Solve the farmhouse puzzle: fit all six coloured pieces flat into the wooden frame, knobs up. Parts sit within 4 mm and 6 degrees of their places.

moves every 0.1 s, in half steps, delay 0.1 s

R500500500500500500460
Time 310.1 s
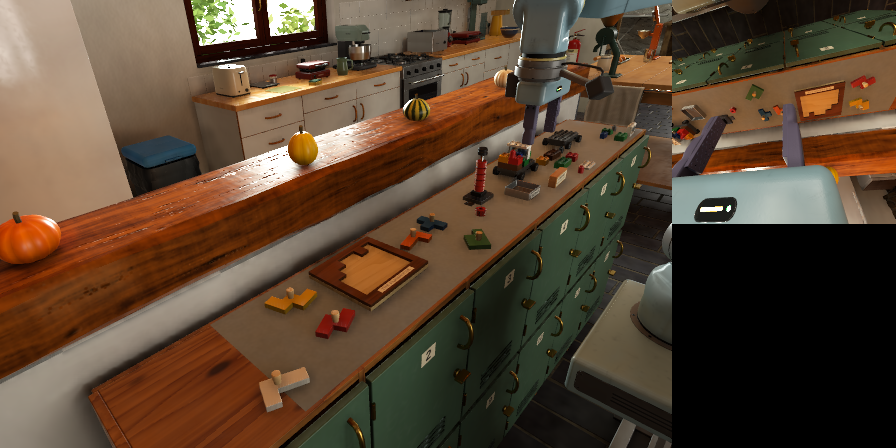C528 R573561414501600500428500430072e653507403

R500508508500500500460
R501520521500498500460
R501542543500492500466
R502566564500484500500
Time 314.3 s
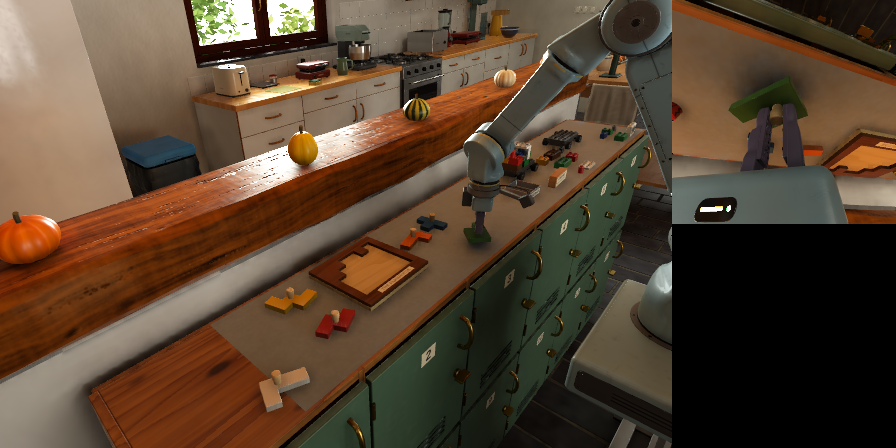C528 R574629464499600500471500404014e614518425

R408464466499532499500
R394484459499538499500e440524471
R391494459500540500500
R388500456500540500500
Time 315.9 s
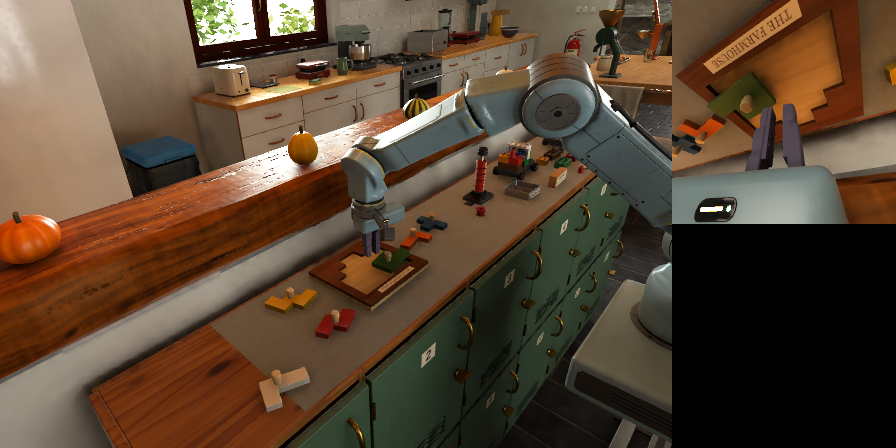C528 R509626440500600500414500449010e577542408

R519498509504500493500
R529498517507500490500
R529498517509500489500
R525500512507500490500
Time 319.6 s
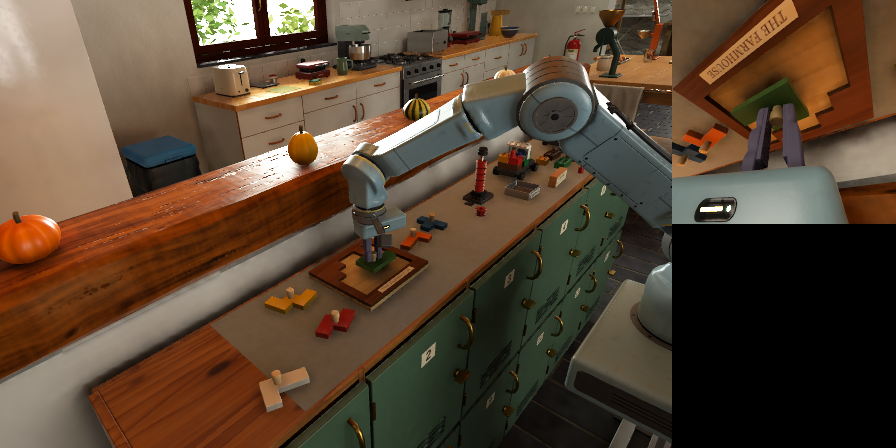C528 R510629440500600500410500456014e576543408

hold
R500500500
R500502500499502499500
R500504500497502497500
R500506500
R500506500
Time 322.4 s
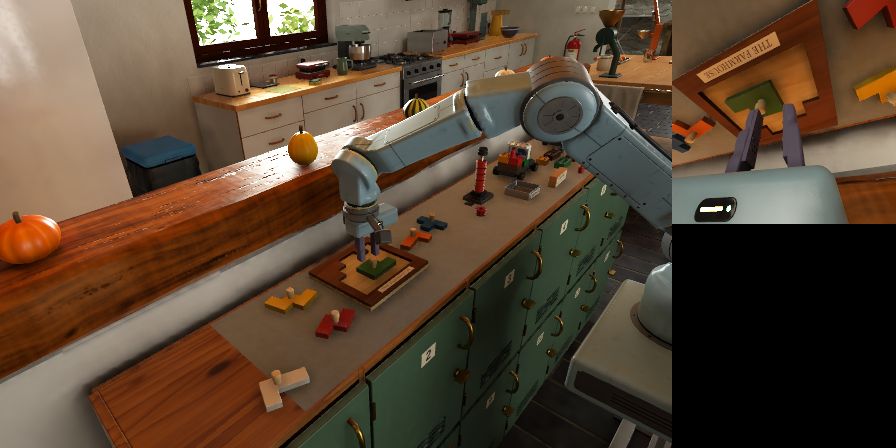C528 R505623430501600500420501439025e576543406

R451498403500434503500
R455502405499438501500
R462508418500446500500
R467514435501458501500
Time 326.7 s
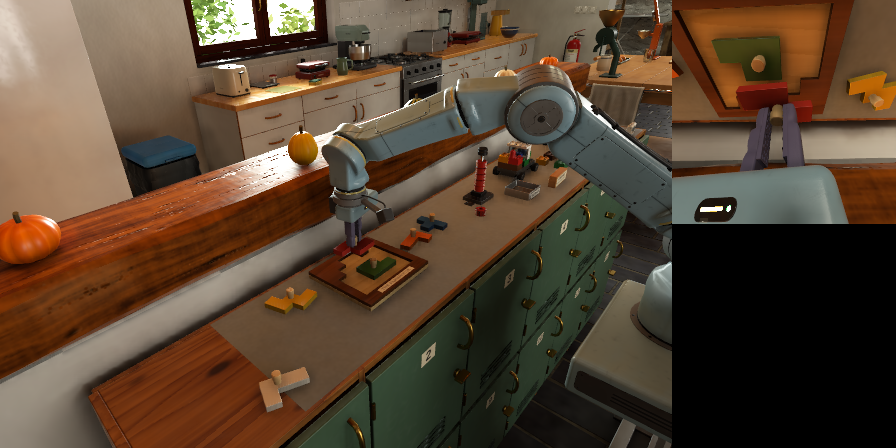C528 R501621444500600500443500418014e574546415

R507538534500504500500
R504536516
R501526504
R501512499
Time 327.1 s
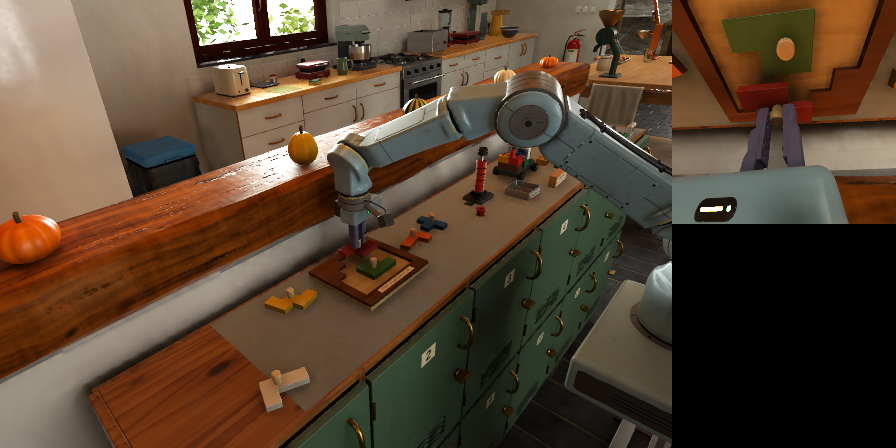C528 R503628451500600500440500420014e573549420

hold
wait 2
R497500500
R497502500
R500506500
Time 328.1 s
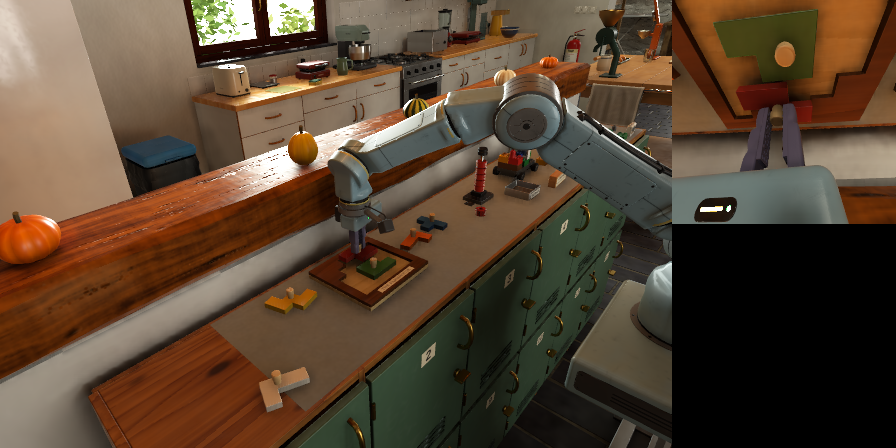C528 R503631451500600500440500420014e572550420

R500510500
R499510501
R499508501
R500506500
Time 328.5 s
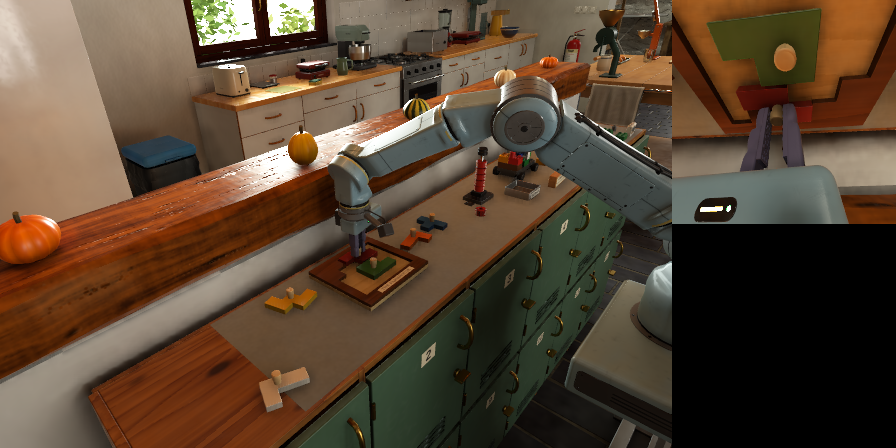C528 R503633451500600500440500420014e572551420

R500502500
hold
hold
R500500500500500500511
hold
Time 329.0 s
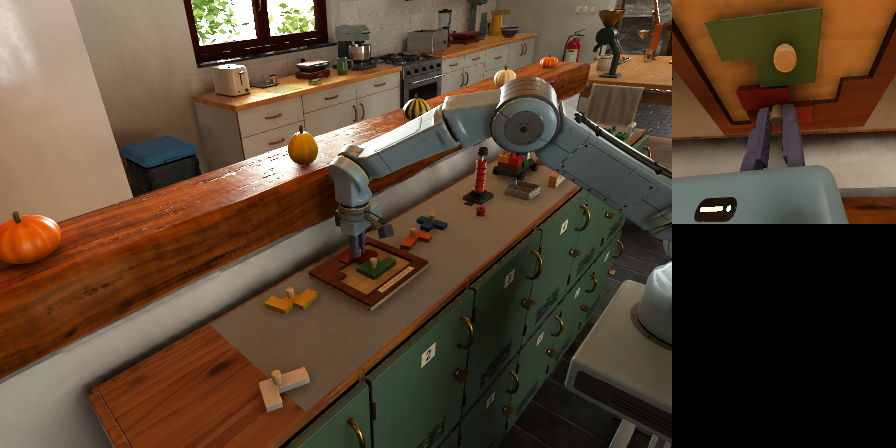C528 R503633451500600500440500420014e572551420

hold
hold
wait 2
R499482499
R495464494
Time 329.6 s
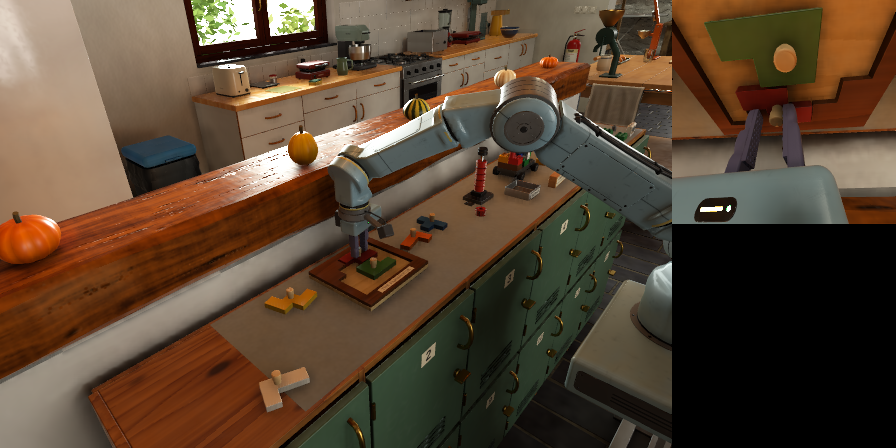C528 R503633451500600500440500420025e572551420

R480456478503494503500
R459458459503488506500
R436470434507480510500
R418484418508474514500
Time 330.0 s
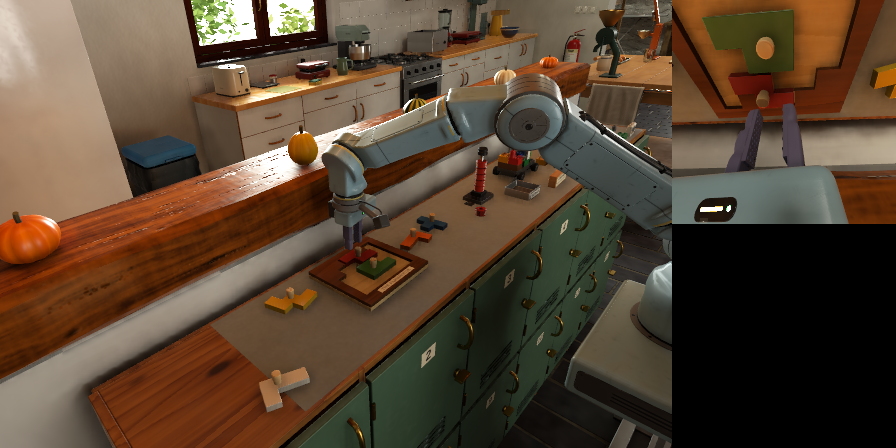C528 R498625446498600501443500418025e572550418

R410496409508472514500
R411504413507472516500
R423512427505476514500
R437518441504482513500
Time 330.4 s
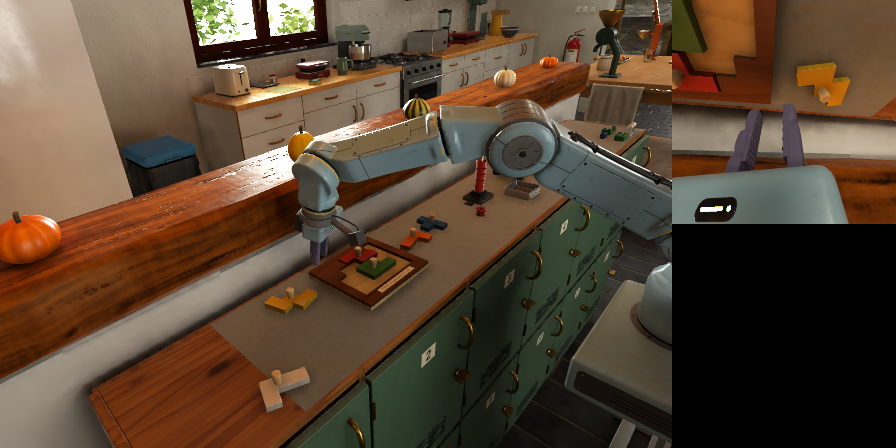C528 R479623428487599506461500408025e565559409

R459522465503490509500
R477522484
R490514495500498500500
hold
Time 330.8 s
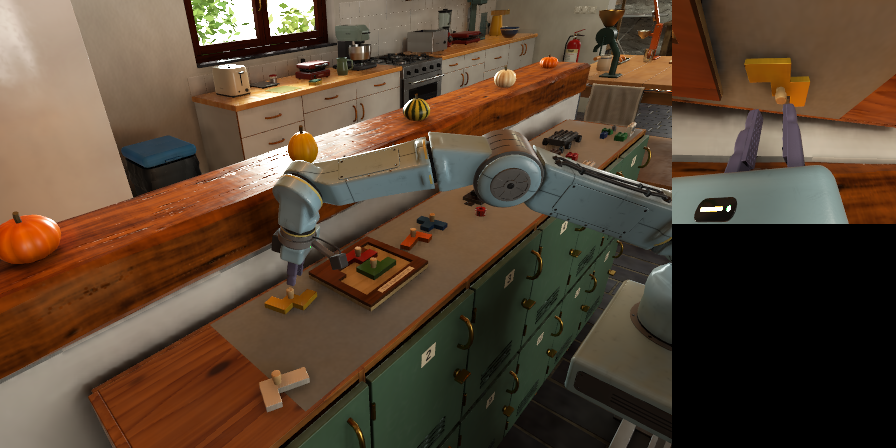C528 R469627419480598506470500405025e560569406

R500500500
hold
hold
R497508500
R493518498
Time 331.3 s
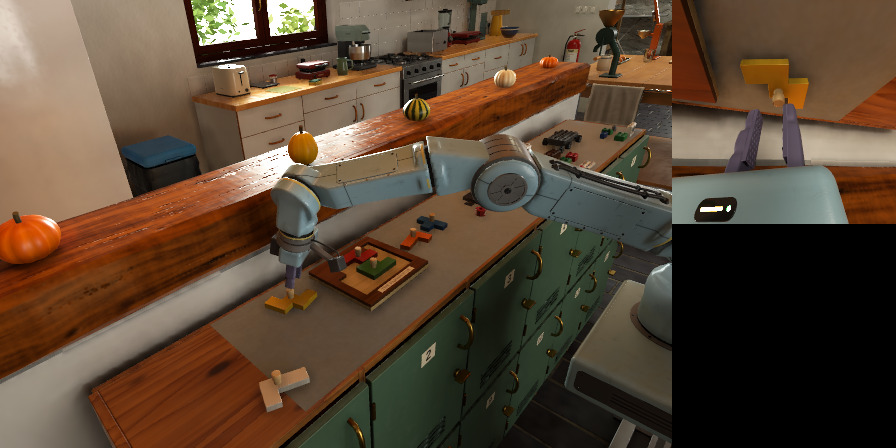C528 R469628419481598506470500404025e560570406

R492528500
R493528501
R494524503
R496518501
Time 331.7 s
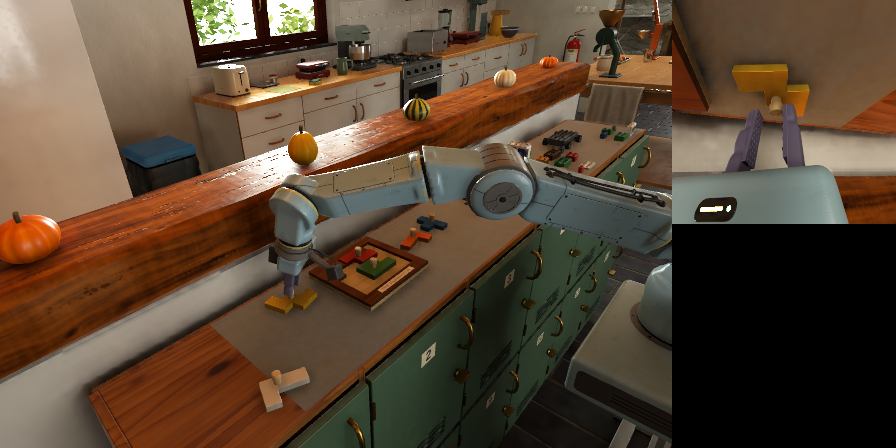C528 R467633419481598506471500404025e558574406

hold
hold
hold
R500500500500500500487
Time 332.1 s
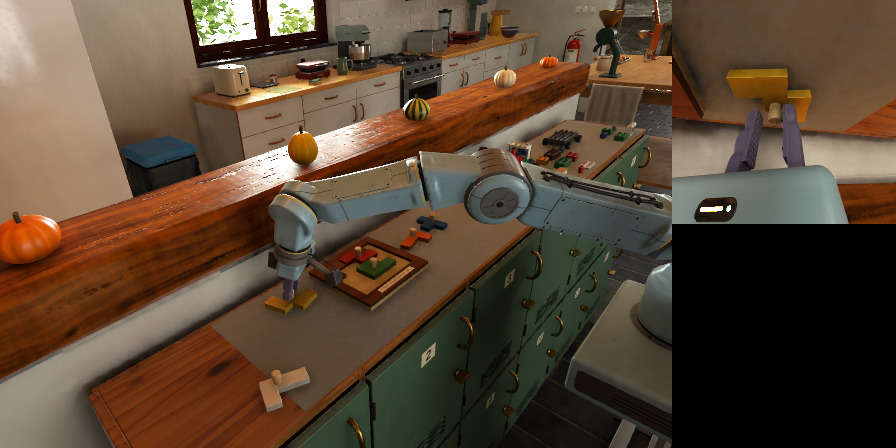C528 R467635419480598506471500404025e557576406

hold
hold
hold
R500500500500500500496
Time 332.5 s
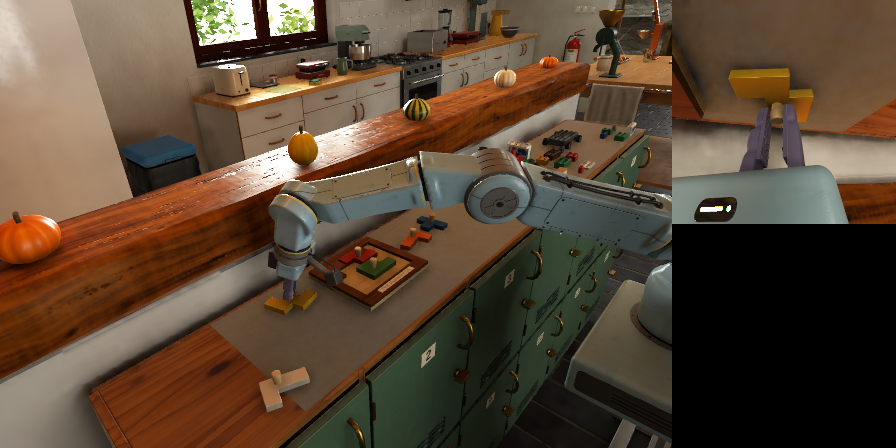C528 R467635419480598506471500404014e557576406

R500500500500500500496
hold
hold
R503486500
R507468499500504500500
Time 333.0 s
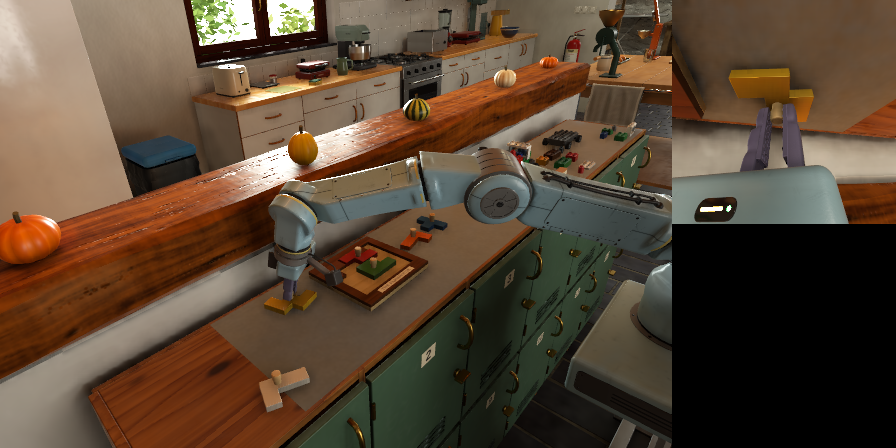C528 R467635419480598506471500404014e557576406

R514454501500516500500
R518452502500532500500
R525456509500550500500
R533464515500566500500
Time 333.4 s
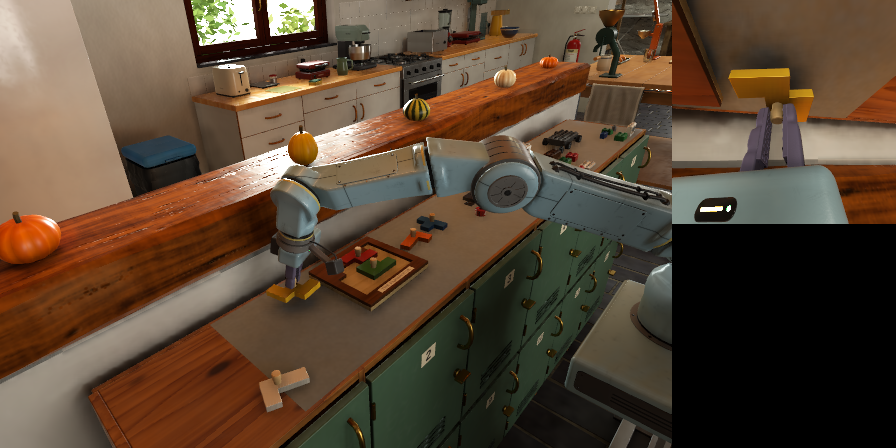C528 R470627419481598509459500409014e560569405

R539474521500572500500e517466471
R542480524499574499500e515472472
R544488527499574499500
R546494529500574497500
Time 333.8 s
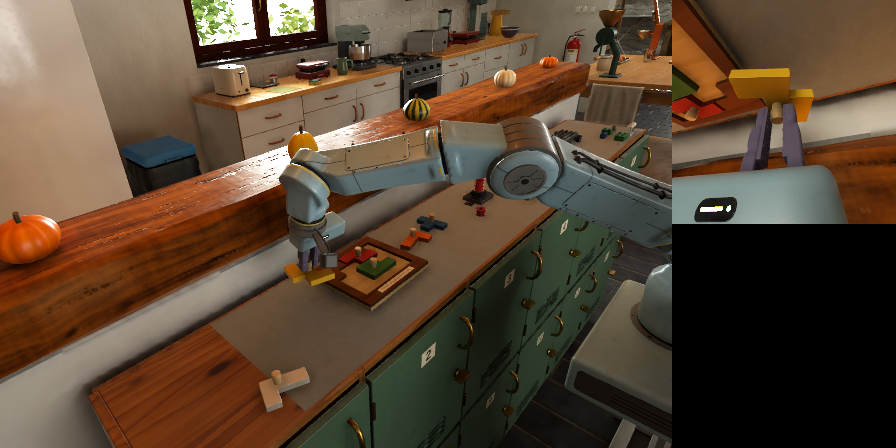C528 R478620423488598517418500442014e564561399

R546498529501574499500
R546500529500574500500
R546502529500574500500
R544504527499572499500
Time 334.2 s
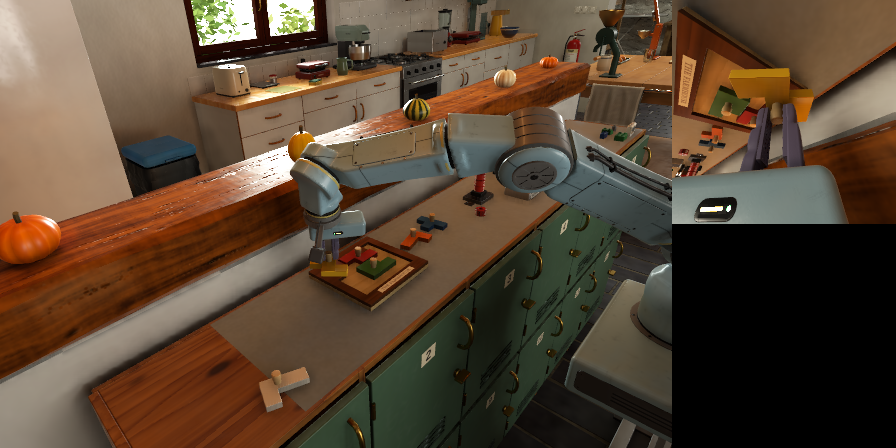C528 R488619430499598521400500495014e566557396

R540508525499566499500
R539510524500558500500
R530522518500538500500
R521532513500520500500
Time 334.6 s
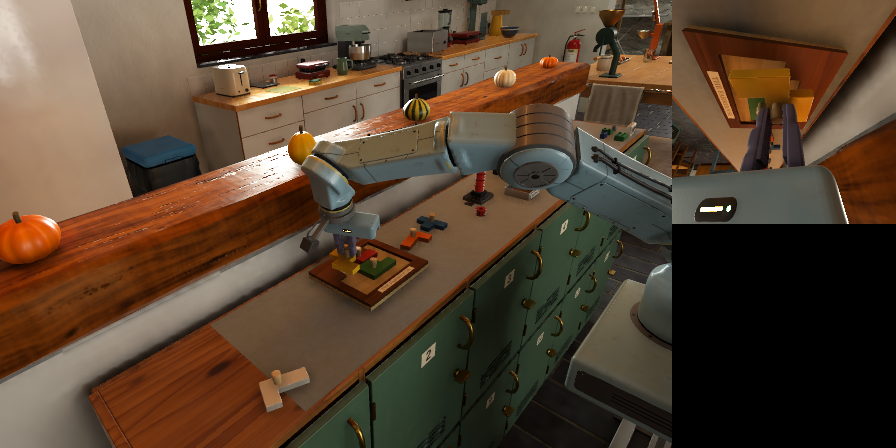C528 R497621435509598519411500545014e567556395

R511534509500510500500
R504528502
R500516500
hold
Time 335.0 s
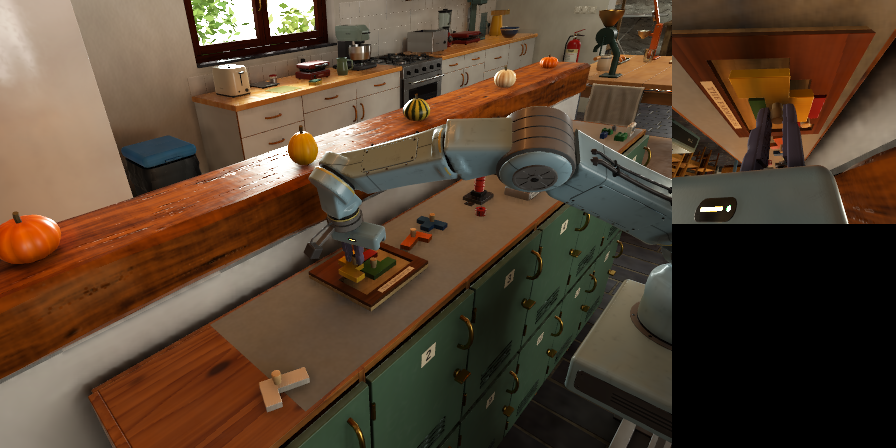C528 R500628437511598518415500553014e566557394

hold
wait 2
R499502501
R499504501
R499506501
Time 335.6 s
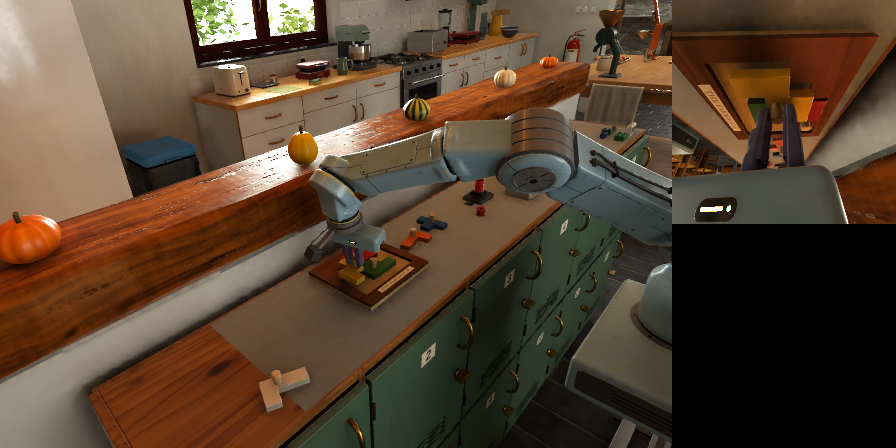C528 R500628437511598518415500553014e566558394

R500506500
R500510500
R500512500
R499510501
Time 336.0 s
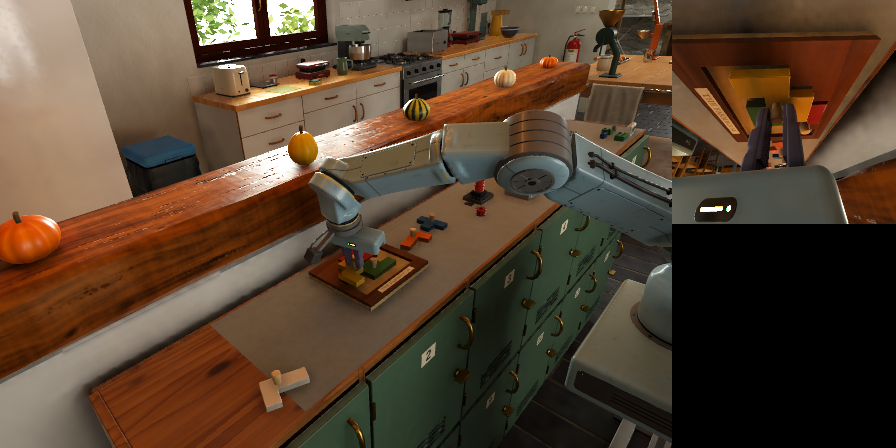C528 R500630438511598518415500553014e565559394

R499508501
R499508501
R499508501
hold
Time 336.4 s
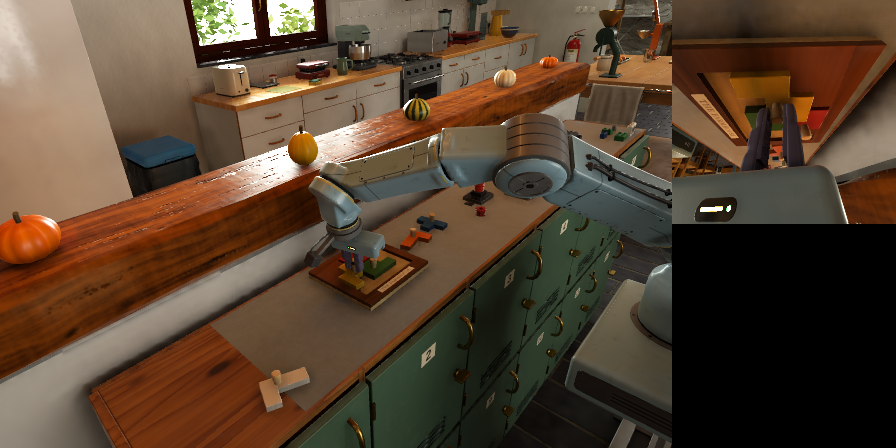C528 R500632438511598518415500553014e565560395

hold
R500500500500500500511
hold
hold
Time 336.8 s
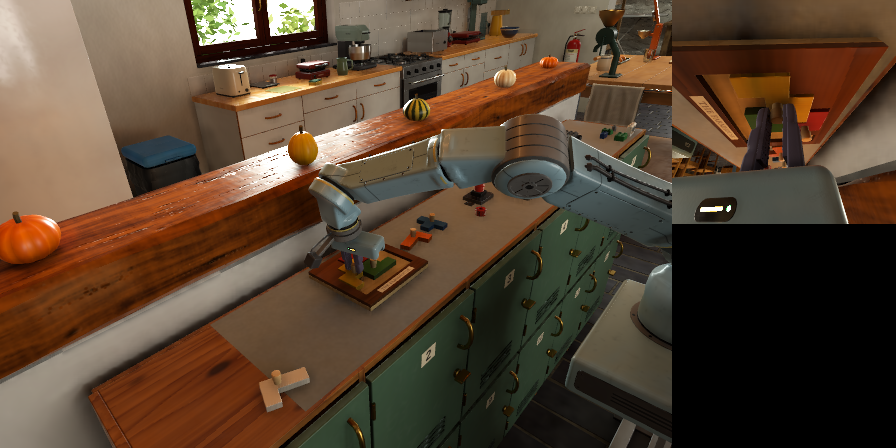C528 R499632438511598518415500553014e565560395

R500500500
hold
hold
R497484497
R492466491
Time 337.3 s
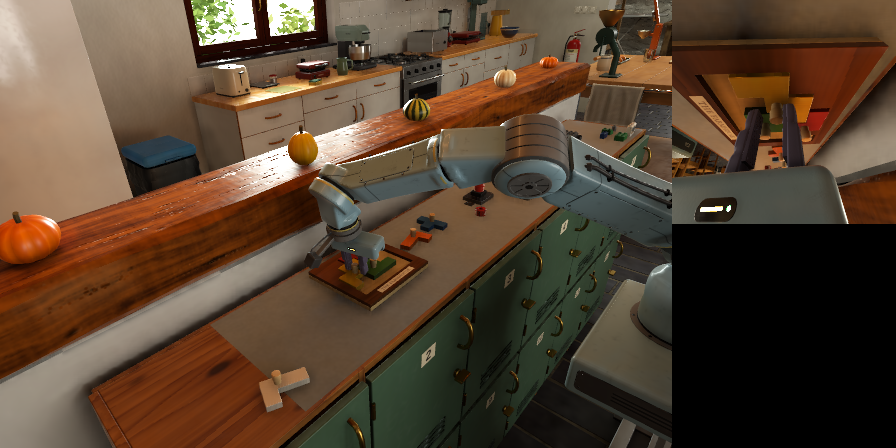C528 R499632438511598518415500553025e565560395

R484456468496504501500
R474460442493510504500
R463472414487518509500
R454486392481524515500
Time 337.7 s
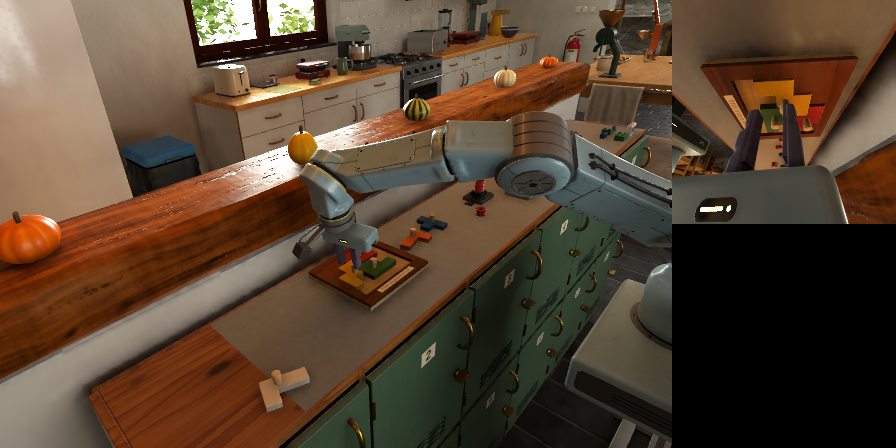C528 R495623428509599513418500558025e565559394

R449494384478528518500
R448498382478528520500
R449500384479528522500
R448500382479528522500
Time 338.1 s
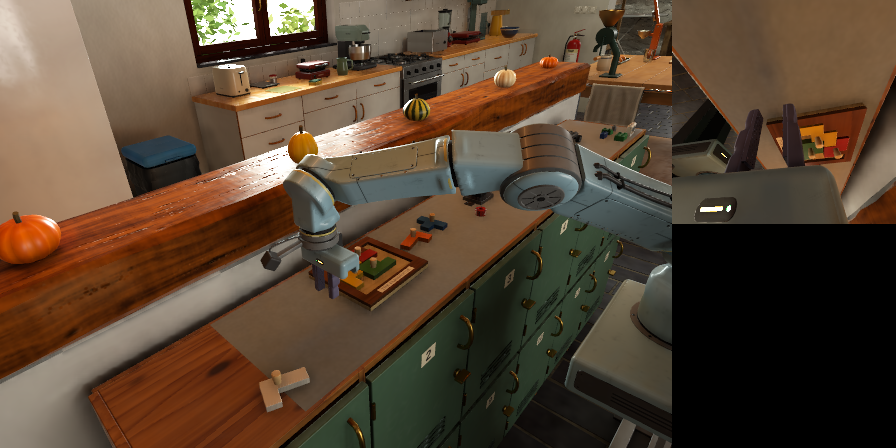C528 R484622403496600497432500574025e565561388

R447504385481528523500
R449506392484528523500
R455512408488522519500
R463520431491514514500
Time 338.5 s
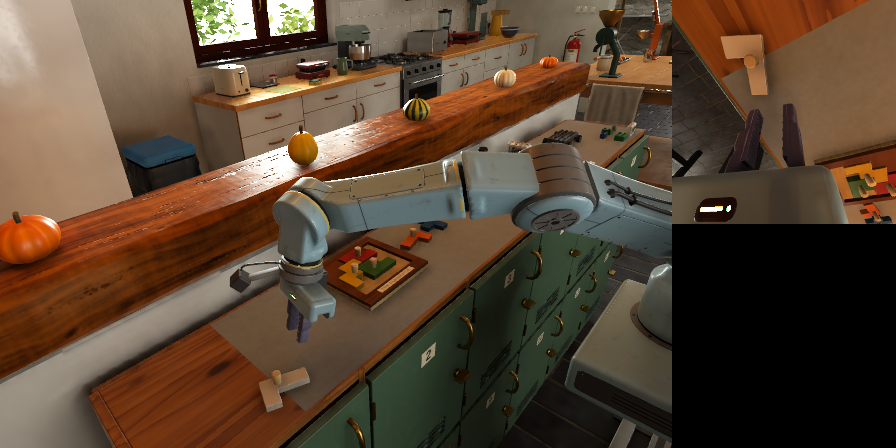C528 R473623379478597487449500586025e565565379

R473522457495508510500
R485520478
R492512491
hold
